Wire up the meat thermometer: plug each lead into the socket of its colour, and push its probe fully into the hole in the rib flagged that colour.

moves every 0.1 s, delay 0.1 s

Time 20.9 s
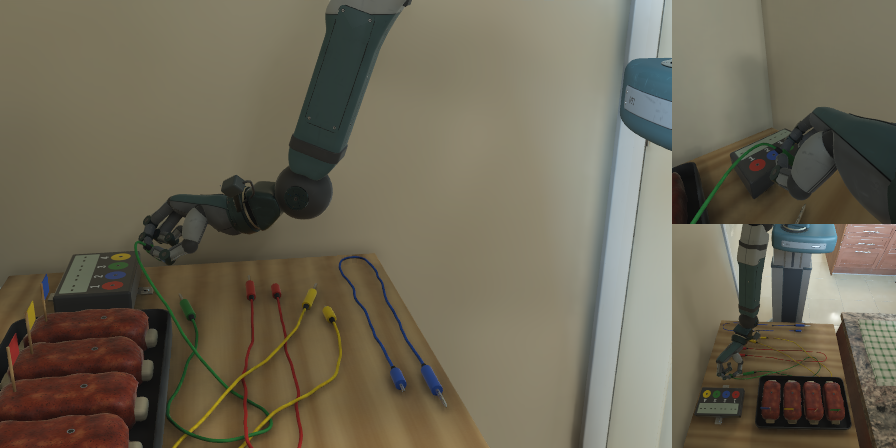C519 R433595494428562467444478580000t518536605i518556608m507545563e524491481

R486496511486506511500
R486496510486506512500
R486497510486505512500
R486497510486505512500
R487498510486504512500
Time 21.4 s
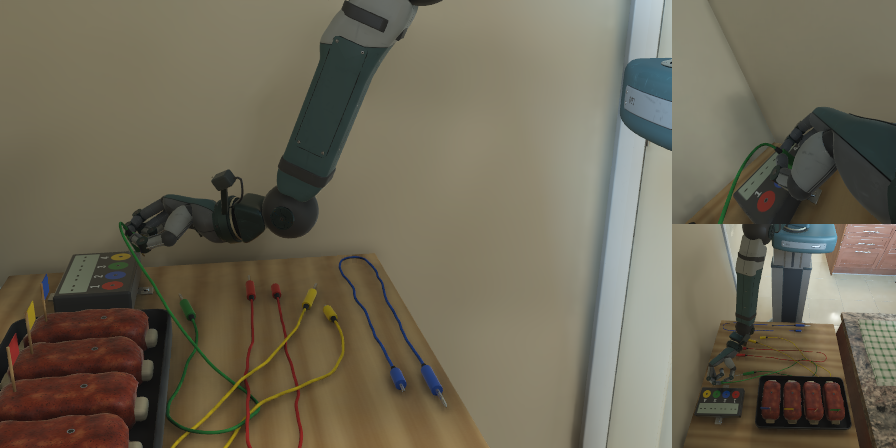C519 R425592499414536463456488589000t518536605i518556608m507545563e524501483

R488499509486503511500
R489500509487503510500
R491500507489502509500
R494501506492501507500
R496502504495501505500
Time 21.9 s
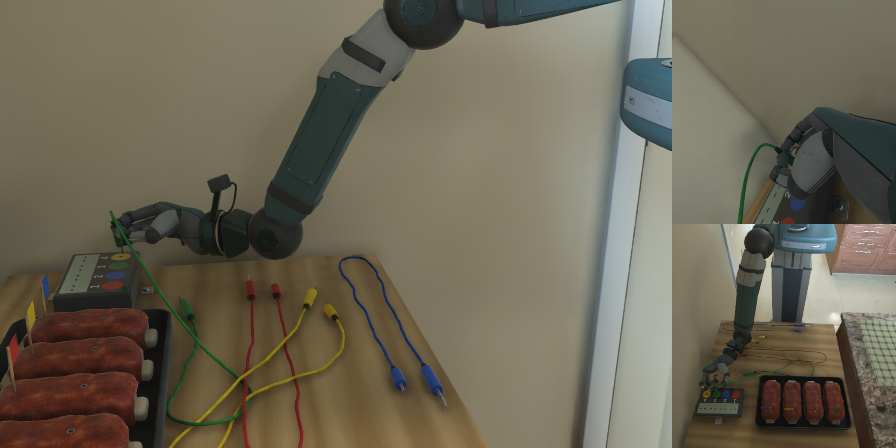C519 R419591503408510462462501592000t518536605i518556608m507545563e525514484

R497503503497501503500
R499502502498500501500
hold
R500500501500500500500
Rt503520488i505479484m500500499
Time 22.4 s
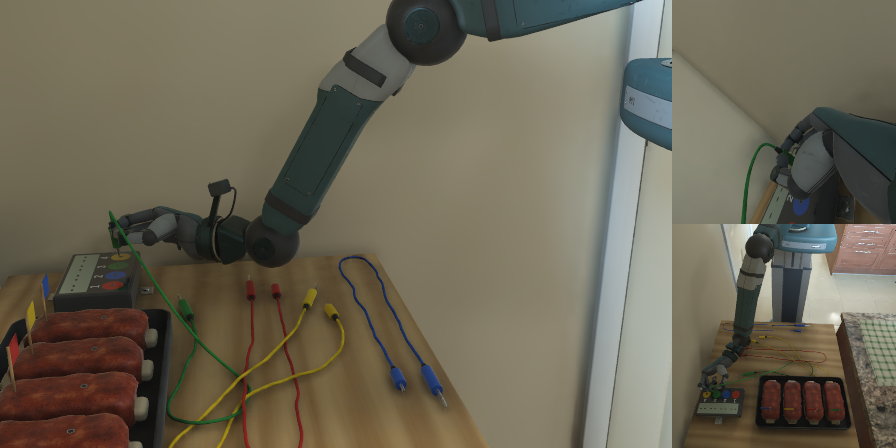C519 R418591504407505462462503593000t518536605i518556608m507545563e526519484

hold
hold
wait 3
R499503500t503522486i505477481
R498507501t503523486i506477481
R498508501
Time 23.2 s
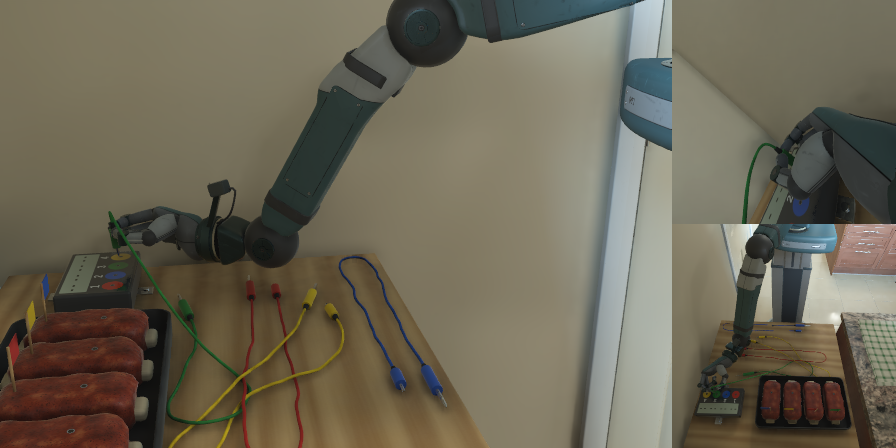C519 R418592504407505462463503593000t518536605i519556608m507545562e526519484

R499506501
R500505500
R501505500
R500505500
R500505500
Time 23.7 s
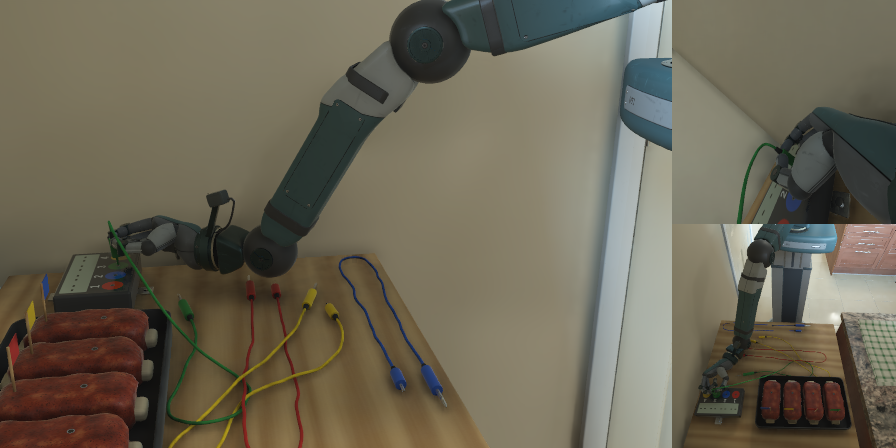C519 R417595504407505462462503593000t517536605i518556608m507545562e527524484

hold
hold
hold
R501503501500500499500
R502505501500500498500
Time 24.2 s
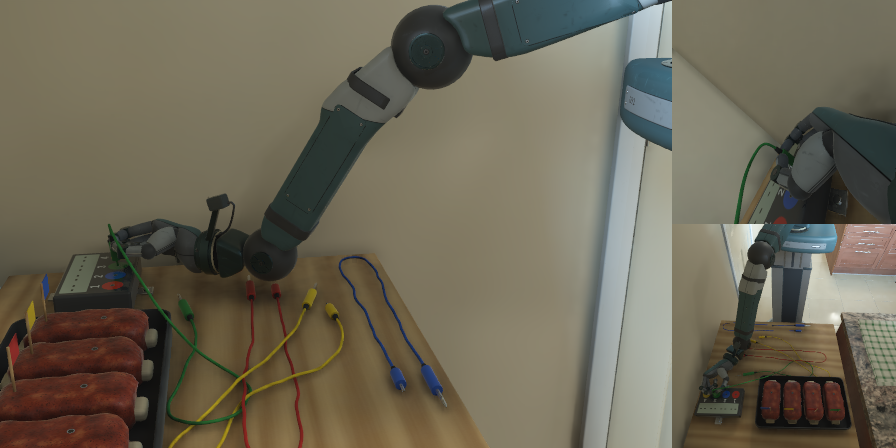C519 R417596504407505462462503593000t517536605i518556608m507545562e527526483

R502507501500500497500
R502507501500500497500
R503509501500500497500
R502511501501500497500
R502512501500500497500
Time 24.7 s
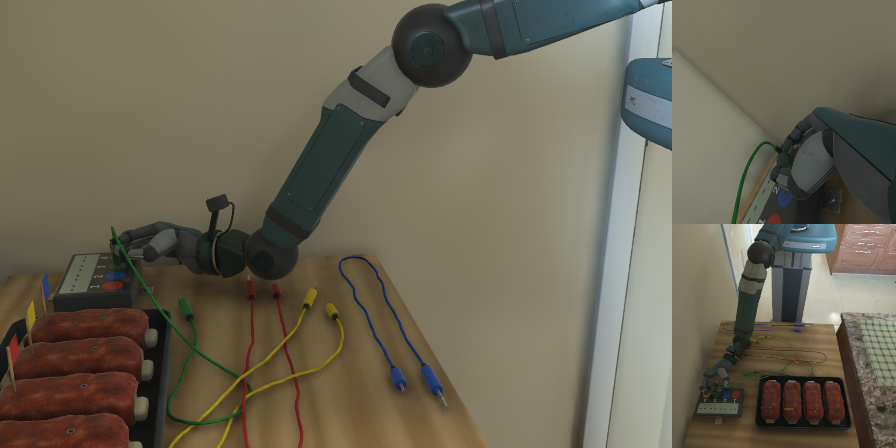C519 R417599505408509463463504593000t518536605i518556608m507545562e527525484

R502510500
R502512500500500498500
R502513500500500497500
R502513500t503524484
hold
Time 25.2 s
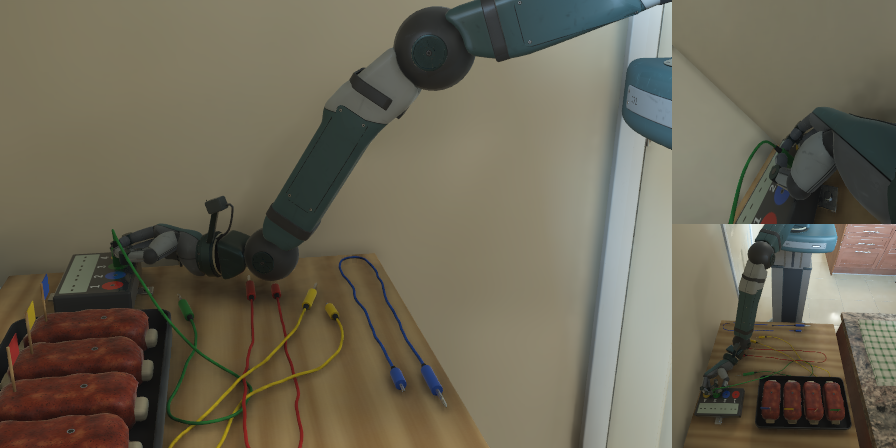C519 R417600505408510463463504593000t519536605i519556608m507545562e528526484

hold
hold
R502507500
R501502500
R501500500
R501498500
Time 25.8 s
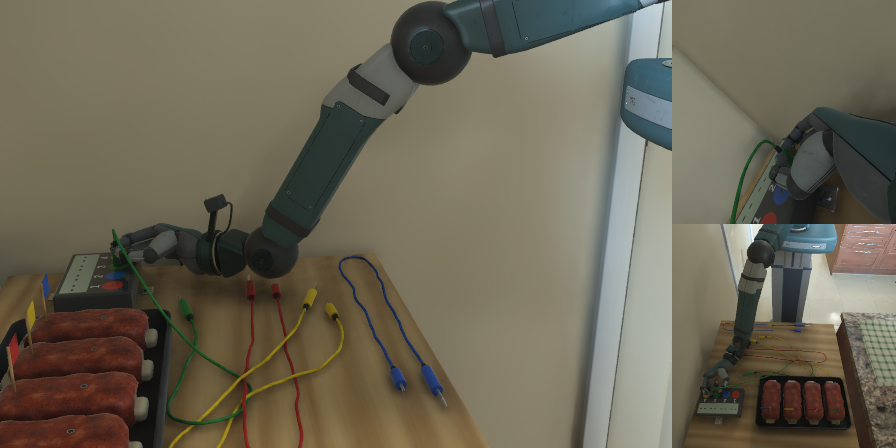C519 R418600505408512463463505593000t519536605i519556608m507545562e527524484

R501497500
hold
hold
hold
hold
hold
